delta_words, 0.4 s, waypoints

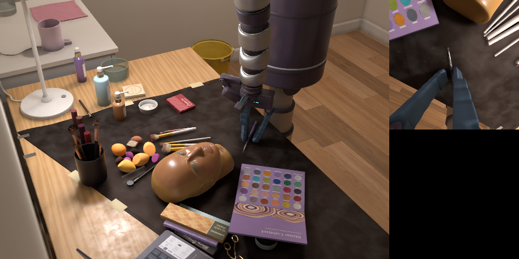R 174 943 1184, 0 100 1, -95 -1 31, 20. Camera 957, 0 61 79, 100 0 0

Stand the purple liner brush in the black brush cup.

R right 38 near 5 ccw 26 tipright 1
